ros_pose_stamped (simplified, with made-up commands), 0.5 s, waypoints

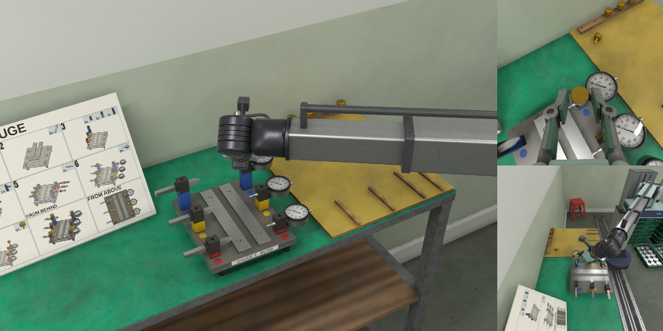R 641 -634 145, -36 -61 -71, -86 52 0, 34. Base. Camera 1103 341 926, -35 -72 -60, -89 45 -3
pose: {position: {x: 0.6409, y: -0.6345, z: 0.1447}, orientation: {x: 0.455, y: -0.804, z: 0.190, w: 0.333}}
gripper: {position: 0.0337}
base: {forward: 0.0000, left: 0.0000, turn_left: 0.000}

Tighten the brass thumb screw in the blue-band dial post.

pose: {position: {x: 0.6362, y: -0.6362, z: 0.1466}, orientation: {x: 0.773, y: -0.596, z: 0.171, w: 0.136}}
base: {forward: 0.0005, left: 0.0000, turn_left: 0.000}
